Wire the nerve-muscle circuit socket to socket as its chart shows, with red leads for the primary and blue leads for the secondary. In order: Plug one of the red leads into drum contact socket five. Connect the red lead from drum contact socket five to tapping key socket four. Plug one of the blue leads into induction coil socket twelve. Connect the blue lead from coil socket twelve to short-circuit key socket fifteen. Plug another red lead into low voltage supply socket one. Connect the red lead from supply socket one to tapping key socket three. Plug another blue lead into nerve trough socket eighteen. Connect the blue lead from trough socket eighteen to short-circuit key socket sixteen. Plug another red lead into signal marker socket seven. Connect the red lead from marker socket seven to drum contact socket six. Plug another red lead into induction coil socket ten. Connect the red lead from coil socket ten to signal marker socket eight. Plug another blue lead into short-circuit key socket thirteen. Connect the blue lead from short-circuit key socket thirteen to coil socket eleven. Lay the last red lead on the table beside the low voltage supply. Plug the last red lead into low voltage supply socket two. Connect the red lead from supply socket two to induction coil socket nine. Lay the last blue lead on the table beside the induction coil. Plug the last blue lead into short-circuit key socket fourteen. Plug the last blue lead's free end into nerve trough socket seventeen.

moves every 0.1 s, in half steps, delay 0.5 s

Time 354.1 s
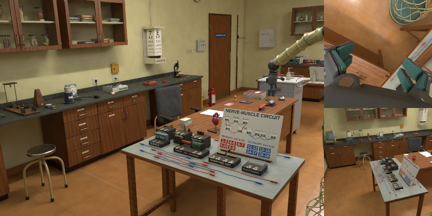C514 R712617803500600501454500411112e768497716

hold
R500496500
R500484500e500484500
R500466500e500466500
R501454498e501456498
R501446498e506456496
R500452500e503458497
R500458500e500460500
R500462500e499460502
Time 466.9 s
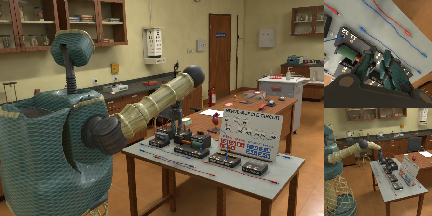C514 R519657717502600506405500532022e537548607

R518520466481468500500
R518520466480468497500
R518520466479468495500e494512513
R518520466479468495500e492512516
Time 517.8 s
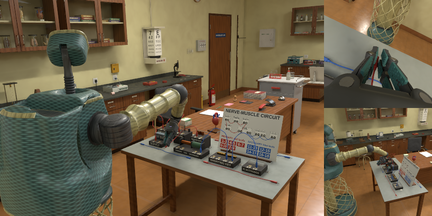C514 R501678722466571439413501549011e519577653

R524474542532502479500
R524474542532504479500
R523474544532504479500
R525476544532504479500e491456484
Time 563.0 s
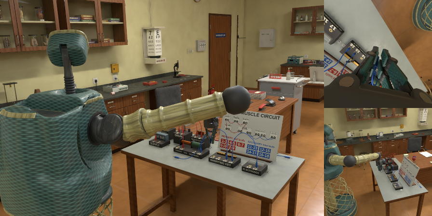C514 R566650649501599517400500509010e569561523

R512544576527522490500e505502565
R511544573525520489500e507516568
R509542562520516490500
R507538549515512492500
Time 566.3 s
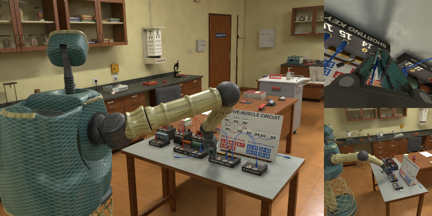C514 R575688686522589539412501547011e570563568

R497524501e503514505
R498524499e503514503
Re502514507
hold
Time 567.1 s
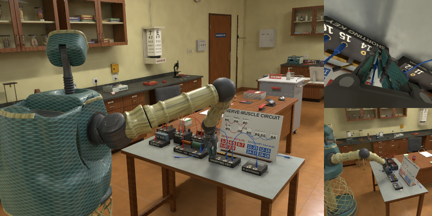C514 R575689686516595527412501547011e568561576

hold
R496496499
hold
R498496499501500498511
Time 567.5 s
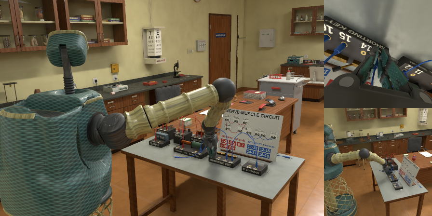C514 R575689686516595527412501547010e568561575

hold
R498496499500500500500
hold
hold
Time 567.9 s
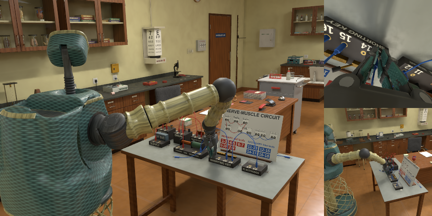C514 R575689686515596525412501547010e568561576

R496492499
R493482496
R489464488499502502500e502488475
R486450480496508505500e502482469
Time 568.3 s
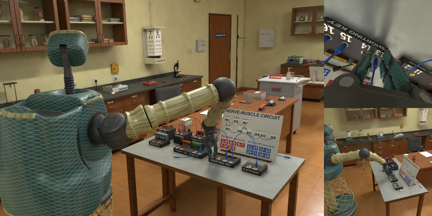C514 R575688686515596525412502547022e568560575

R484436478489514509500e497472472
R481426481484518511500e492468485
R480422485481522513500e490466492
R479420487480526514500e487466500
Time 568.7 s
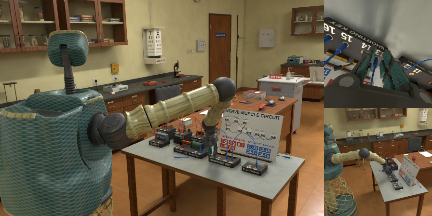C514 R574686686515596525412501547022e568559574

R480420489480528516500e485468506
R480418495479528518500e486470510
R475418504481528519500e485470518
R470418513481528519500e482472528
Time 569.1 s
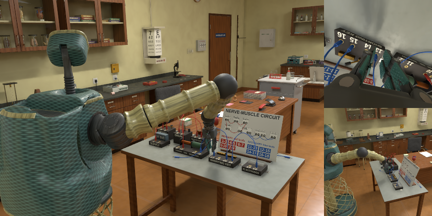C514 R571673681511598518416500555022e567554568

R466424520482528521500
R464434526484528522500
R459458528484528522500
R452484530485528525500e493508544
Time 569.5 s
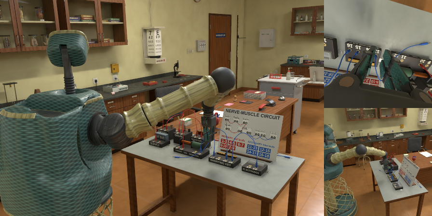C514 R567656679502600503429499571022e565547568

R446510535488526523500e498522544
R444528536490526524500e500530544
R440534535492528525500e502532539
R440534535494528525500e504534533
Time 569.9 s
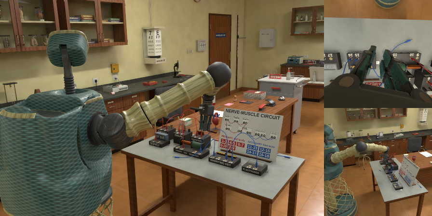C514 R561640683486599492446499584022e561542574

R440536535495528526500e506538527
R442538535495528526500e507542523
R442538533497528527500e509544516
R442540533500528525504e513550511
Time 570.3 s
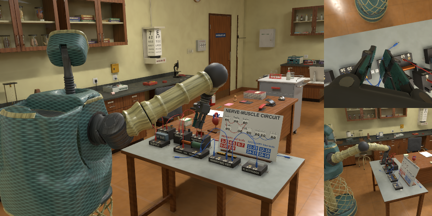C514 R550640690467594487464500593022e560545584

R451546528500528525500e516554503
R458554524502528526509
R468564519504530527500
R477570513504528527504
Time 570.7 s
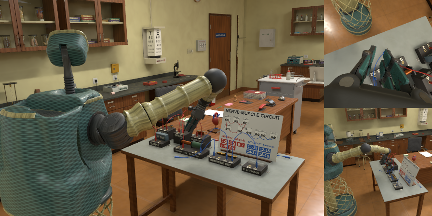C514 R537648697448585492485500599022e561553591

R484574509505524523500
R487574508505520516500
R490570505504514512500e511558493
R491566501502508507500e506552500
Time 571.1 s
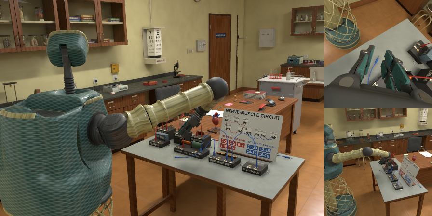C514 R526658704432574503505500600032e563564593

R496560501501504503500e503544505
R496552501
R497538501
R496522501
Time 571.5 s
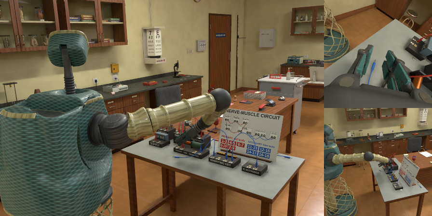C514 R522674707423561518523500597036e567578592

R497508501
R498502499
hold
hold
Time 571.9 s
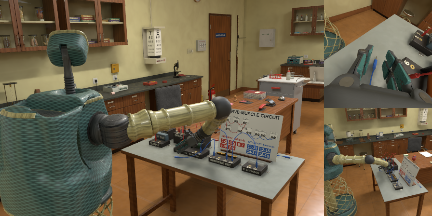C514 R520687707422559521526500597036e567587594

R495506503500502500492
R492512504500502500482
R492518506
R492522506
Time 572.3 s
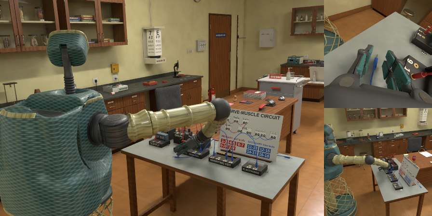C514 R520690707422559521526500596036e567589595

R495520503
R497516501
R500510500
R498508499
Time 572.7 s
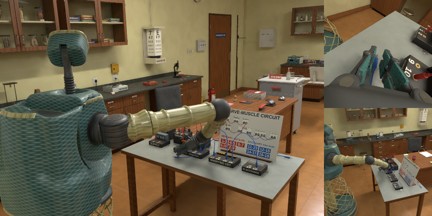C514 R519692708422559522527500596018e567590595

hold
hold
R500506500499500497491
R500506500499500497491
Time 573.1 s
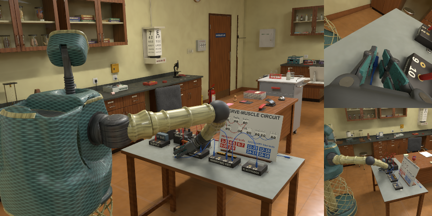C514 R518696708422559522527500596018e566592597

R500506500500502500491
R498506499500502500494
R498506499500500500494
R498504499500498500494
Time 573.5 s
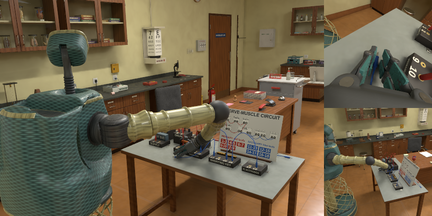C514 R518696708422559522527500596018e566593597

R498500499
R498494499
R498480499
R500462500e504482487
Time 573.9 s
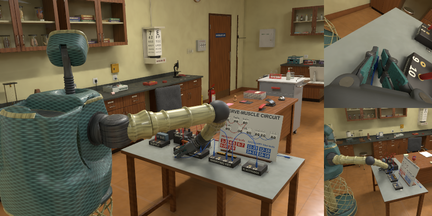C514 R518696708422559523528500596011e566592597

R498446499e505474485
R498438499499498497500e503462484
R500434500499494496500e499454491
R500438500498488493500e494456506
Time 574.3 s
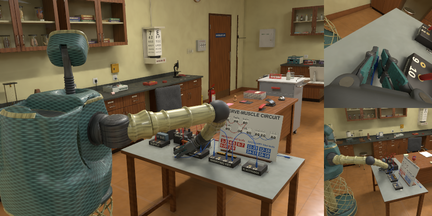C514 R518695708422559522527500596011e566592597

R499440502498482489500
R501440503497476484500
R499442502496472480500
R499444502498472476500
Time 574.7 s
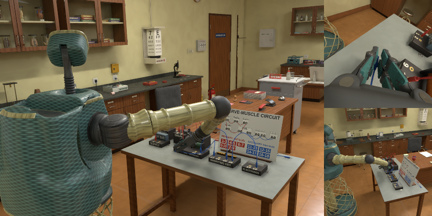C514 R518684708423560521526500596011e567586594

R499444502498472474500
R497446501499472472500e470440528
R501448503501472473500e470440521
R508452501503474473500e468438519
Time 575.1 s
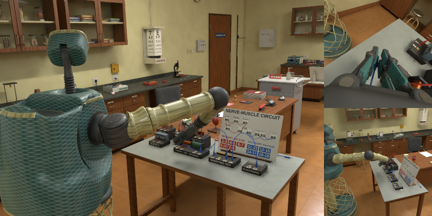C514 R519670708426567510512499599011e565575597

R516458501503476472500e470442513
R521464501505478468500e473448510
R527468501506478468500e473446504
R531470502508480469500e475448500
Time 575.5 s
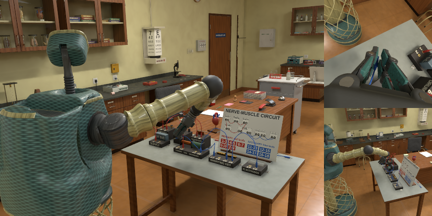C514 R519659708440580495492500600011e559561602

R531470502511482468500
R529472501511482468500
R529476501513482468500
R529480501515484469500
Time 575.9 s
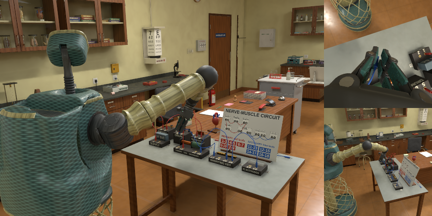C514 R524650709460591490474500597011e553549605

R527488501515486467500
R523502499515488467500e477460492
R516518501517488470500e478466497
R515534501518488470500e472468507
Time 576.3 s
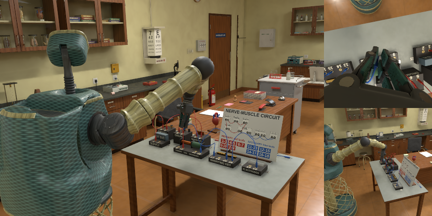C514 R531644709483598493461500592011e548538604

R512544502519488468500e464468519
R510550501519490468500e456468531
R510548501521490469500e446468541
R510548501521490469500e439472549
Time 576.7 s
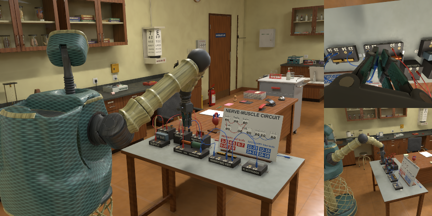C514 R537643709507600504451500587011e543528601

R510550501520492473500e446488554
R509550505518494477500e466508550
R508552507514496484500e491526539
R508556507508496490500
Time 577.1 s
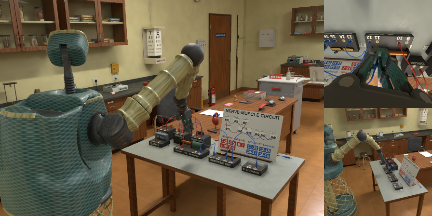C514 R540652709529594519444500583011e536522605

R509554505504498495500
R507546504503500497500
R505536504
R503524503
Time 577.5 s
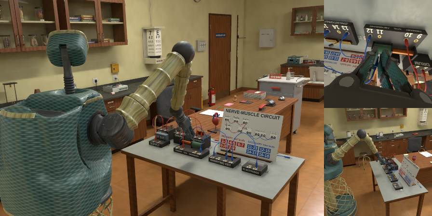C514 R543663709544583533439500579011e525519616

R501512503
hold
hold
hold
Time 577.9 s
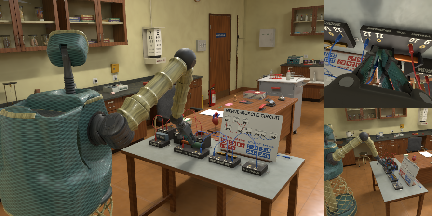C514 R544674711547581536438501579011e528527622

hold
hold
R503508499
R504518499
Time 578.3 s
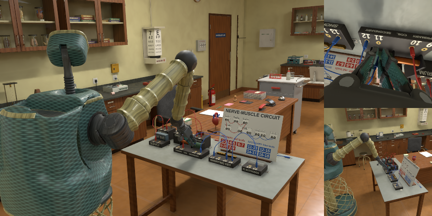C514 R545676711547581536438500579011e529530623

R507530498502500501500
R507536498
R504534499
R500526500
R498516499
R499512497
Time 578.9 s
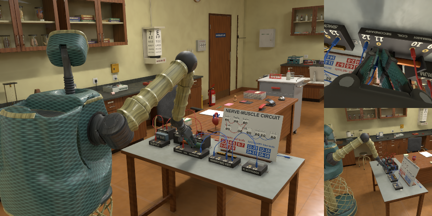C514 R545678711547581536438500579011e530532624

R500508500
R500506500
hold
hold
